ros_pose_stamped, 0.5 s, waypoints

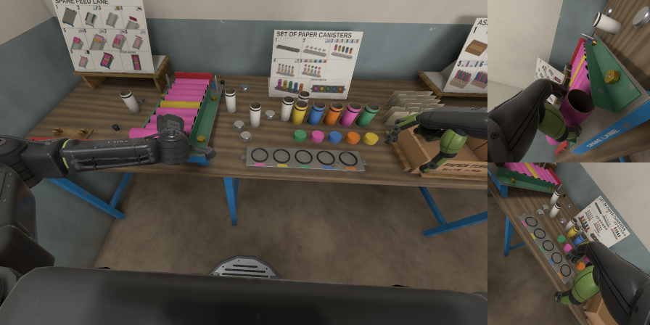R 362 -351 293, 0 0 -100, 91 41 0, 70, tips 15 4 124, 24 89 125, 6 90 125, -10 40 66, -21 39 59. L 509 274 155, 28 55 -79, -94 0 -33, 47, tips 15 -11 124, 24 -73 125, 7 -74 125, -10 -42 56, -22 -41 51. Base. Head 3 55. Camera 94 3 607, 57 3 -82, 5 -100 0
right_pose: {position: {x: 0.3619, y: -0.3505, z: 0.2927}, orientation: {x: -0.541, y: -0.841, z: -0.001, w: 0.001}}
right_gripper: {position: 0.0704}
right_thumb: {thumb_x: 0.0149, thumb_y: 0.0039, thumb_z: 0.1245}
right_index: {index_x: 0.0236, index_y: 0.0892, index_z: 0.1252}
right_middle: {middle_x: 0.0060, middle_y: 0.0895, middle_z: 0.1253}
right_ring: {ring_x: -0.0098, ring_y: 0.0404, ring_z: 0.0665}
right_little: {little_x: -0.0209, little_y: 0.0388, little_z: 0.0595}
left_pose: {position: {x: 0.5093, y: 0.2744, z: 0.1546}, orientation: {x: -0.702, y: 0.633, z: 0.086, w: 0.314}}
left_gripper: {position: 0.0470}
left_thumb: {thumb_x: 0.0152, thumb_y: -0.0113, thumb_z: 0.1244}
left_index: {index_x: 0.0236, index_y: -0.0726, index_z: 0.1252}
left_middle: {middle_x: 0.0068, middle_y: -0.0741, middle_z: 0.1252}
left_ring: {ring_x: -0.0099, ring_y: -0.0420, ring_z: 0.0562}
left_little: {little_x: -0.0217, little_y: -0.0409, little_z: 0.0508}
base: {forward: 0.0000, left: 0.0000, turn_left: 0.000}
head: {pan: 0.051, tilt: 0.958}

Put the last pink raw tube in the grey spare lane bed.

right_pose: {position: {x: 0.3618, y: -0.3503, z: 0.2928}, orientation: {x: -0.541, y: -0.841, z: -0.001, w: 0.001}}
right_gripper: {position: 0.0707}
right_thumb: {thumb_x: 0.0144, thumb_y: 0.0038, thumb_z: 0.1245}
right_index: {index_x: 0.0235, index_y: 0.0897, index_z: 0.1251}
right_middle: {middle_x: 0.0060, middle_y: 0.0893, middle_z: 0.1254}
right_ring: {ring_x: -0.0099, ring_y: 0.0401, ring_z: 0.0660}
right_little: {little_x: -0.0206, little_y: 0.0389, little_z: 0.0597}
left_pose: {position: {x: 0.5087, y: 0.2745, z: 0.1415}, orientation: {x: -0.702, y: 0.633, z: 0.087, w: 0.314}}
left_gripper: {position: 0.0322}
left_thumb: {thumb_x: 0.0160, thumb_y: -0.0305, thumb_z: 0.1215}
left_index: {index_x: 0.0226, index_y: -0.0636, index_z: 0.1235}
left_middle: {middle_x: 0.0065, middle_y: -0.0641, middle_z: 0.1223}
left_ring: {ring_x: -0.0100, ring_y: -0.0421, ring_z: 0.0561}
left_little: {little_x: -0.0213, little_y: -0.0409, little_z: 0.0507}
base: {forward: 0.0000, left: 0.0001, turn_left: 0.000}
